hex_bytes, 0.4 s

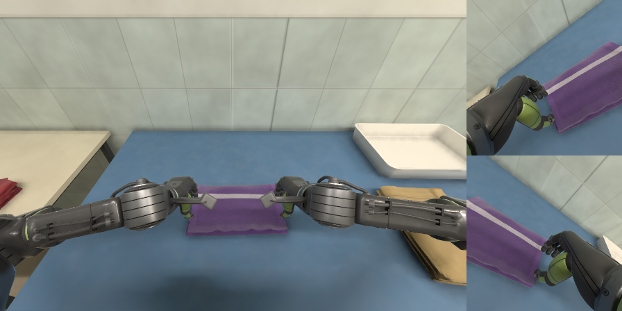R 135 456 299, -9 99 8, 0 -8 100, 44, tips 15 18 124, 21 77 125, 5 77 125, -12 77 122, -27 79 109. L -116 455 297, 9 99 9, 0 9 -100, 44, tips 15 -18 124, 21 -76 126, 4 -77 125, -12 -77 122, -27 -79 109. Base. Head 0 42. Camera 1328, 0 67 74, 100 0 0

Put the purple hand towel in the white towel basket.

82877B8897B37D77F66CE8007D880080081F8007F98268008008268007FF82E8018318958868427E17EB6D37FF8268008007DA8008007E18008007DA8007FF7D9800800800800800800
